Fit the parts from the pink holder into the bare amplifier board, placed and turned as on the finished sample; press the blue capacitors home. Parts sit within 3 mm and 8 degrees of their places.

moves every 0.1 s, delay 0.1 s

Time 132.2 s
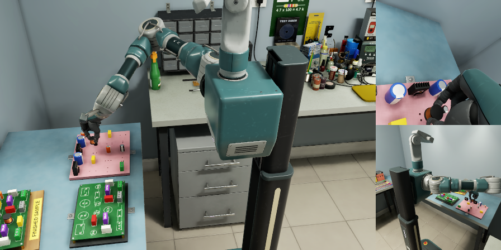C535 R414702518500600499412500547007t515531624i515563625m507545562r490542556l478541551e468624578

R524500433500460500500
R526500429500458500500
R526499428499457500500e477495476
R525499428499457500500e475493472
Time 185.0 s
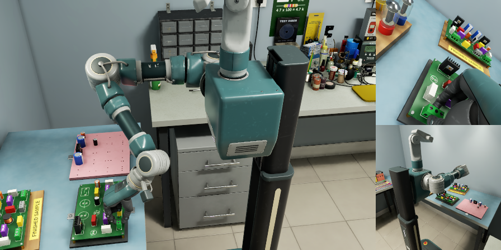C535 R451712436498600495401497488001t516535624i517558625m506545563r489543556l478542551e437626503

R502497500499499501500
R502500500
R501503499
R501506499
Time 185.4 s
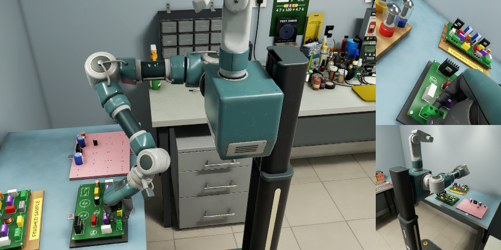C535 R451711436497600494401496487001t516535624i517558625m506545563r489543556l478542551e437627503

R501505499
R501500499
hold
hold
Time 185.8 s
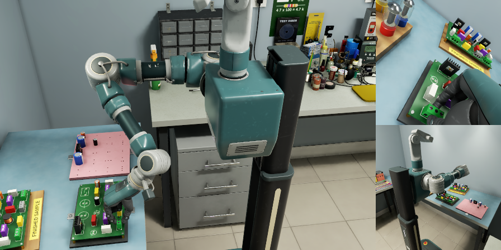C535 R451712436497600494401496487001t516535624i517558625m506545563r489543556l478542551e437627503

R501500500
hold
hold
hold
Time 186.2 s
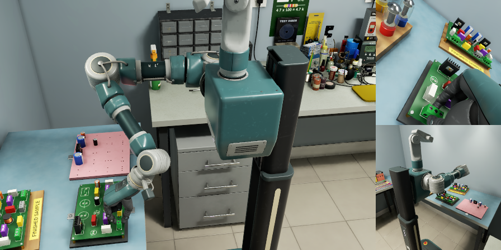C535 R451712436497600494401496487001t516535624i517558625m506545563r489543556l478542551e437626503

R501502500
R500505500499501499500
hold
hold
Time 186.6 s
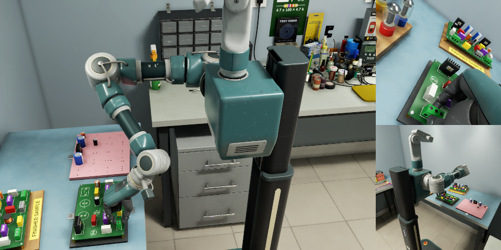C535 R451712436497600493401496488001t516535624i517558625m506545563r489543556l478542551e437627503

R501500499501500501500
hold
hold
hold
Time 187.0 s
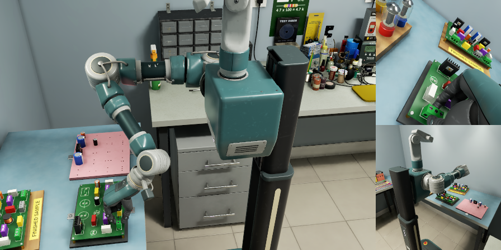C535 R451712436497600494401496488001t516535624i517558625m506545563r489543556l478542551e437627503

hold
R501501499500499500500
R502500500
R502498500
R502498500499501501500
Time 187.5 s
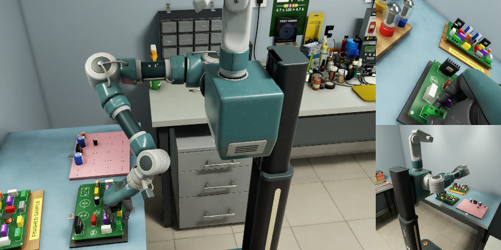C535 R451712436497600494401496487001t516535624i517558625m506545563r489543556l478542551e437626503

R501500499
R501503499
R501505499
R501506499
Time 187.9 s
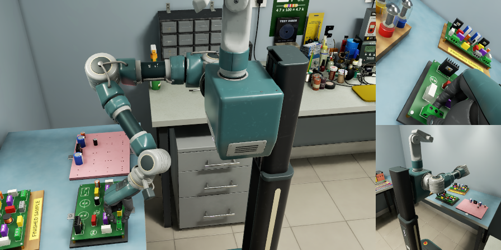C535 R451712436496600493401495488001t516535624i517558625m506545563r489543556l478542551e437627503

R501500499
R501499500
hold
hold
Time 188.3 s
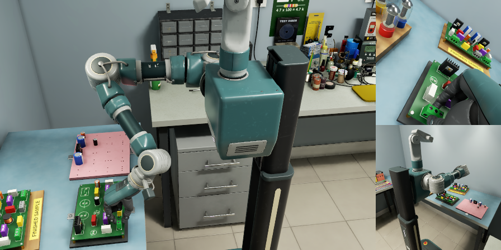C535 R451712436496600493401495488001t516535624i517558625m506545563r489543556l478542551e437627503

hold
hold
R501501499
R501503499500499501500
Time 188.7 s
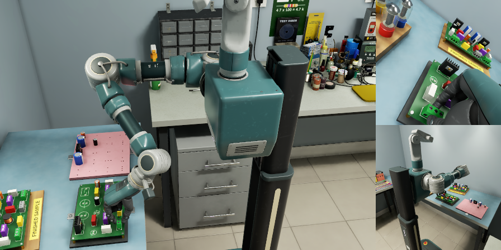C535 R451712436496600493401495488001t516535624i517558625m506545563r489543556l478542551e437627503

R502505500500498502500
R502505500500498501500
hold
R500500499500500500500
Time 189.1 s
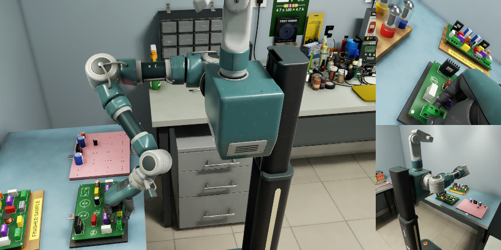C535 R451712436494600492401493486001t516535624i517558625m506545563r489543556l478542551e437627503

R501500499501501499500
hold
hold
hold
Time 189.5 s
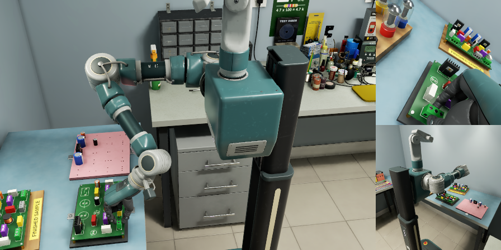C535 R451712436495600493401494487001t516535624i517558625m506545563r489543556l478542551e437627503

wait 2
R501499500
R501497500
R501499500
R501502499
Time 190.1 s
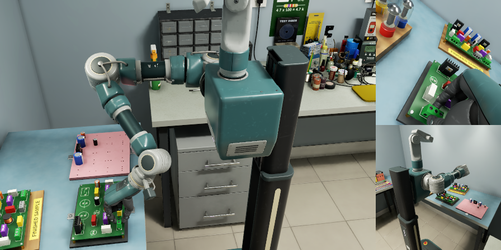C535 R451711436495600493401495487001t516535624i517558625m506545563r489543556l478542551e437626503

R501505499500500499500
R501505499
R501500499500500500500
hold
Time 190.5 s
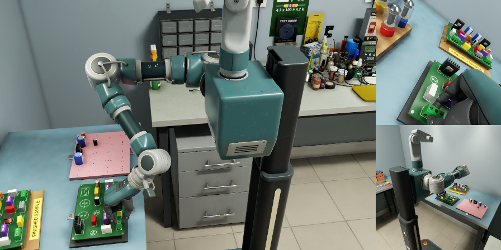C535 R451712436496600493401495487001t516535624i517558625m506545563r489543556l478542551e437627503

hold
hold
R501500500
hold
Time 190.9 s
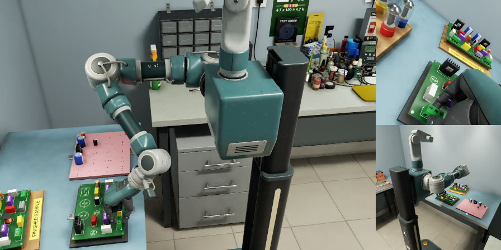C535 R451712436496600493401495487001t516535624i517558625m506545563r489543556l478542551e437627503

hold
R500499500
R499498500
R499500500
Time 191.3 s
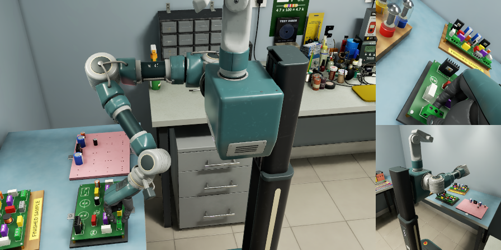C535 R451711436496600493401495487001t516535624i517558625m506545563r489543556l478542551e437626504

R501503499
R501505499
R501506499
hold
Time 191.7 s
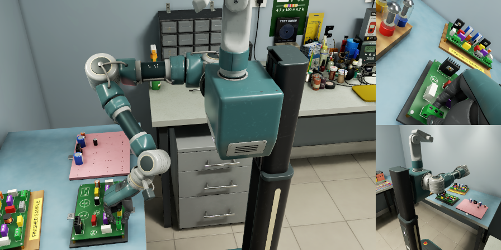C535 R450713436496600493401495487001t516535624i517558625m506545563r489543556l478542551e437627503

hold
hold
Rt502513496i502486495
Rt501505498i501494498
Rt500499500i500501500
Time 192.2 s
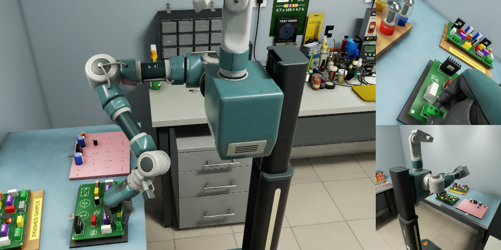C535 R450713436496600493401495487001t516535624i517558625m506545563r489543556l478542551e437628503

Rt500499500
Rt500498500i500502500
Rt500498500i500502500
Rt500497500i499503500
Rt500498500m500500501r500500501l500500501
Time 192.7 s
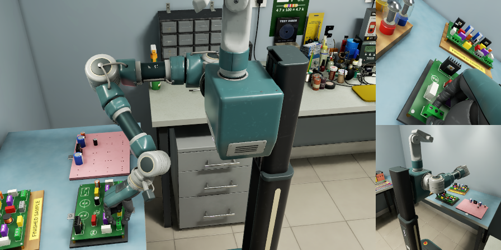C535 R450713436496600493401495487005t516533624i517560626m506545563r489543556l478542551e437628503

Rm500499505r500499502l501498504
Rt499499500m500499504r500498506l501497504
Rm500499507r500499504l501499503
R501493499m500500505l501498503
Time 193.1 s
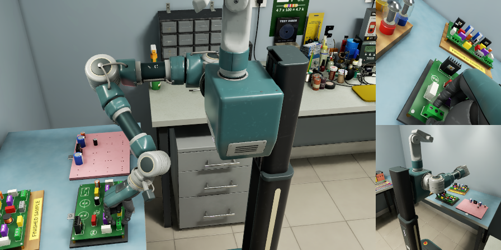C535 R450714436496600493401495487008t516531624i516563626m506544567r490541560l478540554e437628503

R502484499t499499500i499501499r500500502l501498503
R500476502t500498500i500502499m500500502l501499503
R496475507i500502500m500500502r500500502
R488482521501500499500m500500502r500500502
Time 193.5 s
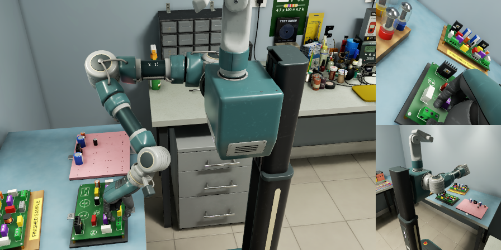C535 R450707437496600493401495486009t515529624i516564625m507544572r490541563l479538558e437622506

R479492536m500500502r500500502l500500501
R470499551501500499500i499500500r500500502l500500501
R465500560502500500500
R463500564502500500500r500499501l500501501
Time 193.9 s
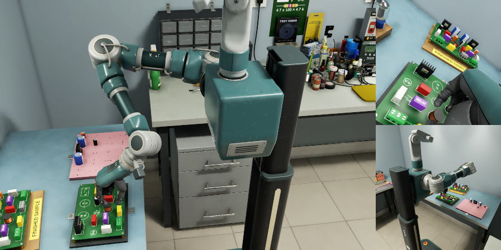C535 R441704452497600494401496486011t515528624i515565625m507543574r490541565l479538559e439616529

R464500564502500499500e529504583
R463500564502500499500e538518585
R463500565502500499500e544522576
R462500565502500500500e546518563
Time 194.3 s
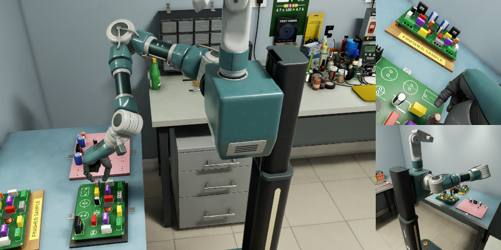C535 R425704478498600496401498486011t515528624i515565625m507543574r490540566l478539560e453620561

R463500565502500499500e545513551
R463500565502500499500
R463499564502500500500e537507532
R467502558502500500500
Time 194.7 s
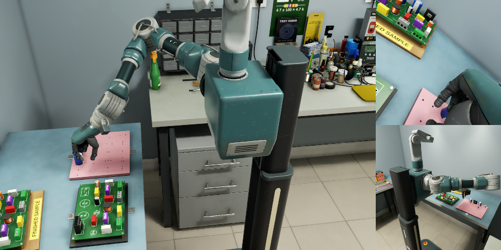C535 R411704501499600498401499486011t515528624i515565625m507543574r490540566l478539560e466623576

R472506551
R480507535502500500500
R488508520
R496505507
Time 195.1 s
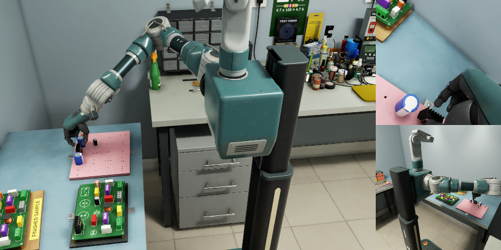C535 R399706521500600500401500486011t515528624i515565625m507543574r490540566l478539560e474625582

R500502502
hold
hold
hold
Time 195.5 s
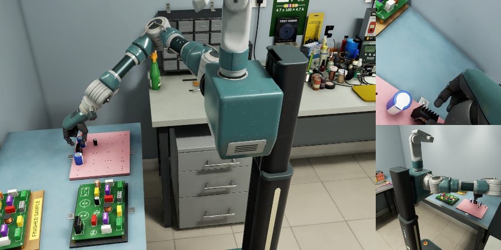C535 R398707523500600501401500486011t515528624i515565625m507543574r490540566l478539560e474626582

R501504498499500500500
R500508498498499500500
R500510498
R501509499t500502500i500497500
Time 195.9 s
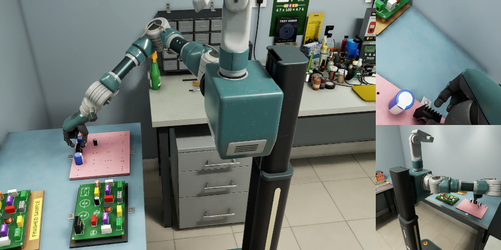C535 R397710523500600499401500485011t515528624i515565625m507543574r490540566l478539560e474627582

R501507499t500504500i501495500
R501504499i501495500
Rt500504500i501495500
Rt500503500i501495500
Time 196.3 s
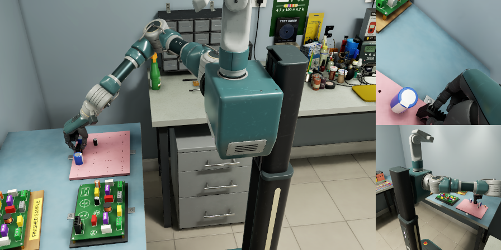C535 R397712523500600499401500485005t515532624i516561626m507543574r490540566l478539560e473627582

Rt500499500i500496500
Rt500505499i500494498l501500499
Rt501512496i501489495m500500497r500500497l501500497
R502495500t502518494i503485494
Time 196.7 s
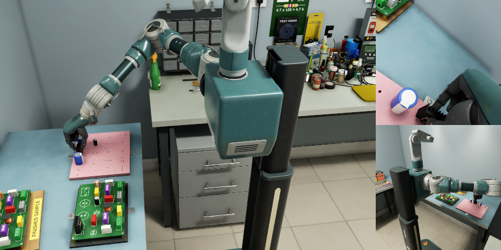C535 R397712523500600499401500485004t515532624i516557625m507543574r490540566l479539559e473627582

R502487500m500500497r500500497
R501476499t502517494m500500497r500500497l501500498
R501467498i502485494m500500497l501500498
R503467491m500500497r500500497l500500498
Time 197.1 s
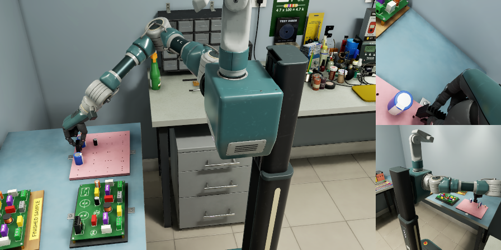C535 R397704523500600499401499485001t515534624i517558625m507544569r490540561l479539556e476625583

R507474481500501499500t502516495m500500497r500500497l500500498
R512485465e485491489
R517493448501501499500m500500497r500501497l500501498e473491480
R521498435501501498500e464493472
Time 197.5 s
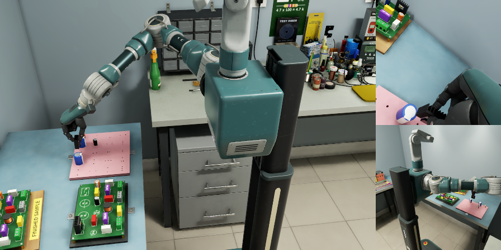C535 R402697511501600500401501486002t515534624i516557625m507544566r490540558l479540553e471621580

R523500429e458496462
R523500429500502498500m500501498r500501499l500501499
R523500431
R521504441500501498500
